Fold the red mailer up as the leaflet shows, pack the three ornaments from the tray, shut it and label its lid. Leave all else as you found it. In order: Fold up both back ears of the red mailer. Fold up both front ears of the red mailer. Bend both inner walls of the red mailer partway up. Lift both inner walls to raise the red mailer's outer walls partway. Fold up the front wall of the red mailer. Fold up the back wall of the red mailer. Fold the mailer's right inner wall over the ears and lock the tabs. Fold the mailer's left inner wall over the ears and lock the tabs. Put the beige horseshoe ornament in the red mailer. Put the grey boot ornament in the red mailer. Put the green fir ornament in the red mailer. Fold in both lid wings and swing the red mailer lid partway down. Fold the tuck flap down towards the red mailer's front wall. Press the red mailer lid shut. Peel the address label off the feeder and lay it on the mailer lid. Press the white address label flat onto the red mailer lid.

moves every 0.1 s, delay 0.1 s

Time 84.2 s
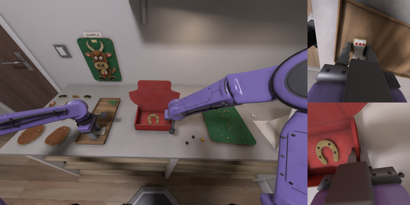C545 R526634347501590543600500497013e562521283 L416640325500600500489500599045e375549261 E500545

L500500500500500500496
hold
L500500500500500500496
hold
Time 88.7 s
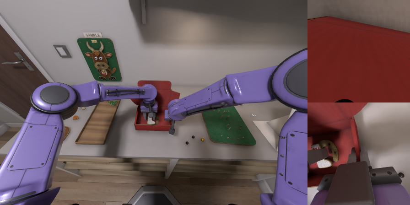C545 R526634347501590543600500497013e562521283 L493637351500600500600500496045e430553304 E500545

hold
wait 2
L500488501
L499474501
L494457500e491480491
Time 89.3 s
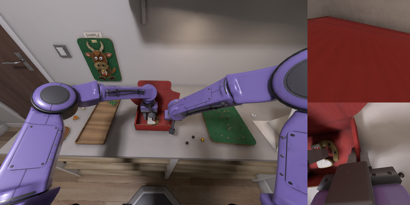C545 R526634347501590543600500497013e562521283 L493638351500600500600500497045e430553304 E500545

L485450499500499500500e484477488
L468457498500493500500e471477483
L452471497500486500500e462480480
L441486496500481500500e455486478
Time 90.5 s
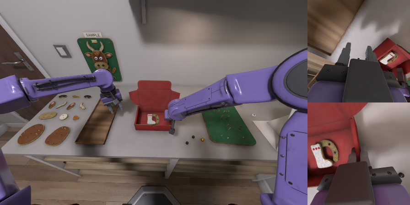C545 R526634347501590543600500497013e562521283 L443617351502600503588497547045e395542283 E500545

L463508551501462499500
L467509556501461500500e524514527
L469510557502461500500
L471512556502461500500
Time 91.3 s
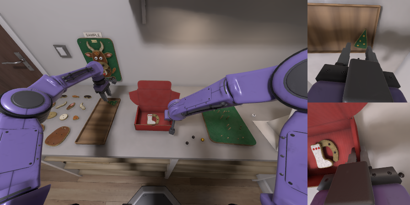C545 R526634347501590543600500497013e562521282 L418624385501600505516495599045e412556300 E500545

L499509504
hold
hold
hold
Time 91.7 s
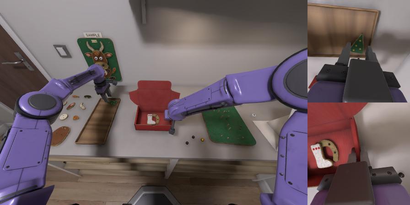C545 R526634347501590543600500497013e562521283 L417629388500600506513494599045e413560302 E500545

L499510501500502500500
L498519502500503500500
L498526502500503500500
L499524502
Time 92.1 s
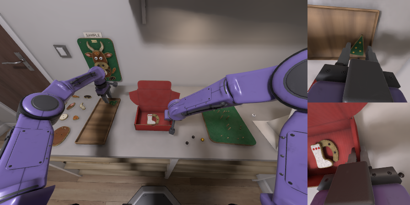C545 R526634347501590543600500497013e562521283 L417633388500600506515494599045e413561302 E500545

L500519501
L500513501
L500507501
L500503501
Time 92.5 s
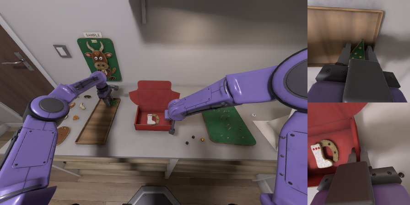C545 R526634347501590543600500497013e562521283 L417639388500600506516494598045e414565303 E500545

hold
L500500501500500500496
hold
hold
L500500500500500500496
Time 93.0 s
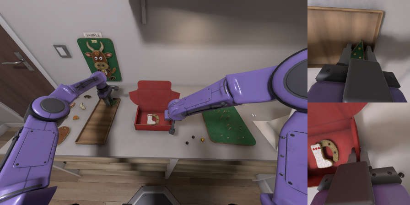C545 R526634347501590543600500497013e562521283 L417639389500600507516493598041e414566304 E500545

hold
hold
L500500500500500500496
hold
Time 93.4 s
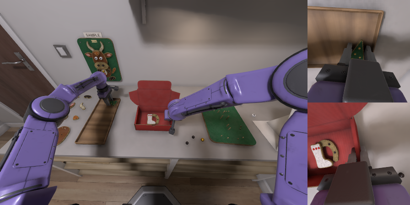C545 R526634347501590543600500497013e562521283 L417639389500600507516493598038e414566303 E500545

L500501501500500500496
hold
L501501501499500500506
hold
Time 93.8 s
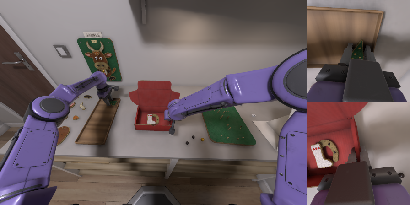C545 R526634347501590543600500497013e562521283 L417639389500600507516493598036e414566304 E500545

hold
L500501500500500500506
hold
hold
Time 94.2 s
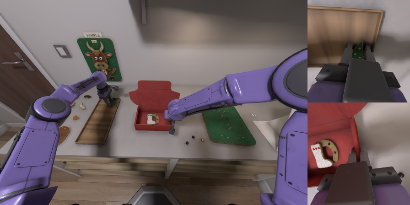C545 R526634347501590543600500497013e562521283 L417639389500600506516494598036e415566304 E500545

L500488500
L500474499e495488496
L504457496500502500500e492476491
L508451489500506501500e488469488
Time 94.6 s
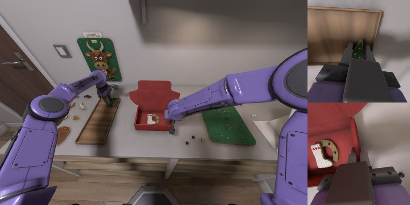C545 R526634347501590543600500497013e562521283 L417637389500600506516494598035e414564303 E500545

L515458480499519501500
L520473471498532501500
L526487464498541501500
L530493460498544501500e475482478
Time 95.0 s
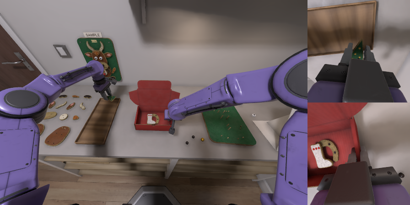C545 R526634347501590543600500497013e562521283 L420621384500600506530494595035e408552297 E500545

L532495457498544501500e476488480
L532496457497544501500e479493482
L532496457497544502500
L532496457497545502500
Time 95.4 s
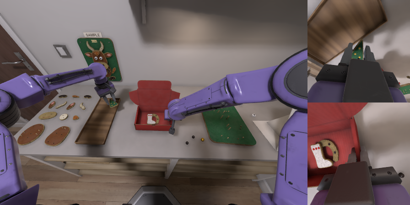C545 R526634347501590543600500497013e562521283 L432618367501600504579497561035e399547290 E500545

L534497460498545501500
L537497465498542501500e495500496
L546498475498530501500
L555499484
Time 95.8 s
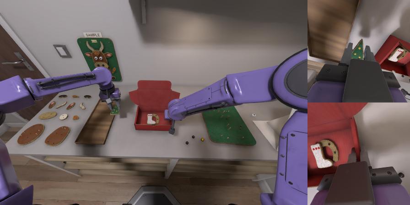C545 R526634347501590543600500497013e562521283 L444616353500600502599500510035e396545286 E500545

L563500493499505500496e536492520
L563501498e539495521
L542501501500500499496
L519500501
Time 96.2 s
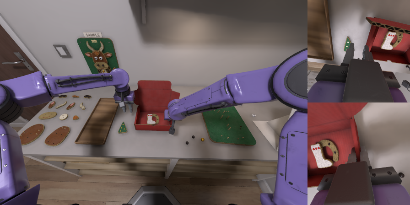C545 R526634347501590543600500497013e562521283 L463616348499600500600501496028e407542292 E500545

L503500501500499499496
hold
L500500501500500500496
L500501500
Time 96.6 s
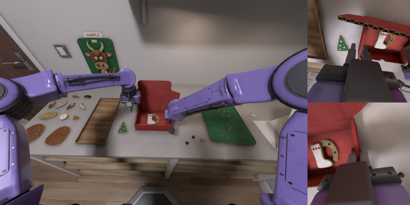C545 R526634347501590543600500497013e562521283 L470616349500600500600500497020e410542293 E500545

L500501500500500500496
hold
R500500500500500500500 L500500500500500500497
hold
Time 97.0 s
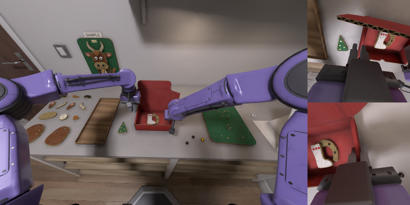C545 R526634347501590543600500497013e562521283 L470616349500600501600500497012e410542293 E500545

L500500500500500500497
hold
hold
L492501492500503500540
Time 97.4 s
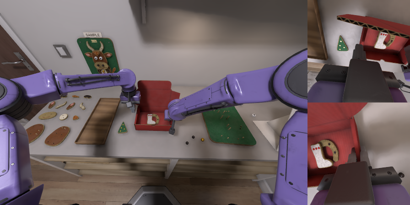C545 R526634347501590543600500497013e562521282 L470616348500600501600500497000e410542293 E500545

L483503482500505500540
L471504470500509500540
L464507463499511500537e458505474
L465516463499511500500e458512475
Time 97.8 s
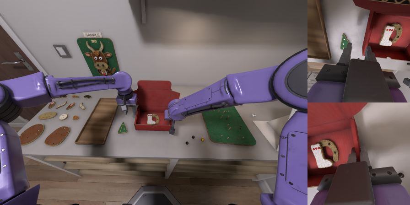C545 R526634347501590543600501497013e562521282 L465617343500600501600500491040e403541289 E500545

L470529468499509500500e466517481
L482543480e481520495
L492551491e494521507
L499545498e502518512
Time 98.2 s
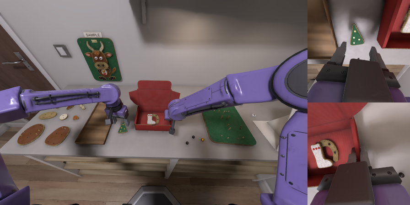C545 R526634347501590543600500497013e562521283 L455624332501600500598499480068e391547282 E500545

L500532500e503513509
L500518500
R500500500 L500510500
L500505500
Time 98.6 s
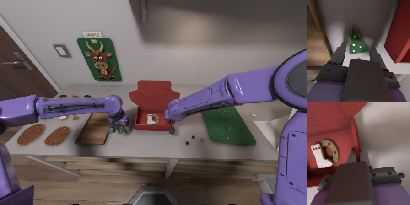C545 R526634347501590543600501497013e562521282 L454639331500600500598500480068e391552285 E500545

hold
hold
L500500500500501500496
hold
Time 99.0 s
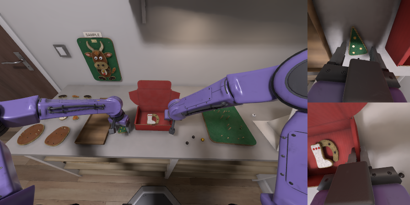C545 R526634347501590543600501497013e562521282 L454641331500600500598500480068e391552286 E500545

L500500500500500500496
hold
L500499500500500500496
hold
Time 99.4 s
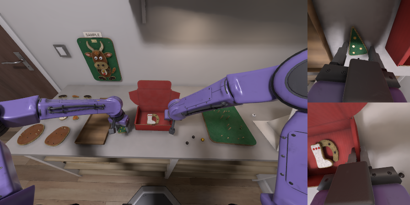C545 R526634347501590543600501497013e562521282 L454641331500600500598500479061e391552286 E500545

L500500500500500500496
hold
hold
L500500499500500500496
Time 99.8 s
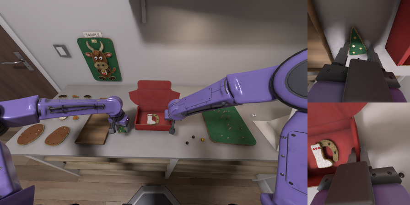C545 R526634347501590543600500497013e562521282 L454641331500600500598500479054e391552286 E500545

hold
L500500500500500500496
hold
L500500500500500500496
hold
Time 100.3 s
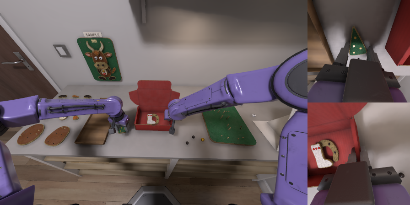C545 R526634347501590543600501497013e562521282 L454641331500600500598500479051e391552286 E500545

L500500500500500500506
L500500500
hold
L500500499500500500506
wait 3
L500489500
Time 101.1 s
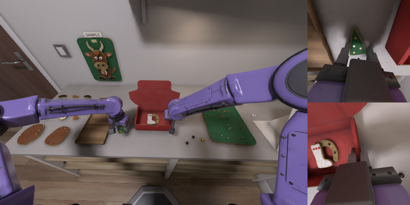C545 R526634347501590543600501497013e562521282 L454641331500600500598500479049e391552285 E500545

L500477500
L500461500e497486490
L502453501e499483489
L510451504500499501500e507481495
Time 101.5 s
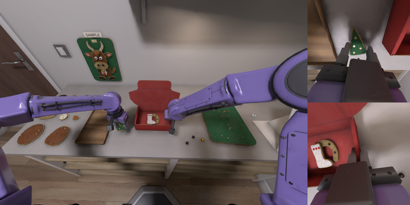C545 R526634347501590543600500497013e562521282 L454631331500600500598500479049e390550283 E500545

L521456508500498501500
L535470514500496500500
L545485518500494500500
L550496520500493500500e545493527
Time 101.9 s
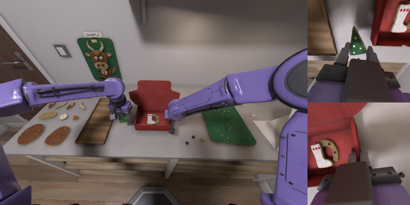C545 R526634347501590543600500497013e562521282 L460618333500600500598500481049e396542284 E500545

L551499521500494500500e546498527
L552500521500494499500e547502525
L551503521501494499500e548503521
L547512519501494499500e545509519
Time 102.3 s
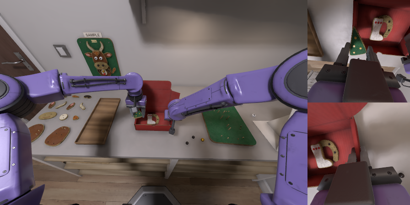C545 R526634347501590543600500497013e562521282 L478616341499600499599501489049e413540293 E500545

L541523516501495499500e540515518
L527537511501496499500e527520516
L513546506e515521513
L502540502e505518509
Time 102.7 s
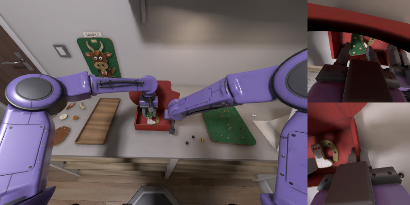C545 R526634347501590543600500497013e562521282 L494625347500600499600500497049e428544300 E500545

L499526500e501512506
L499513499
L500507499500500500513
hold
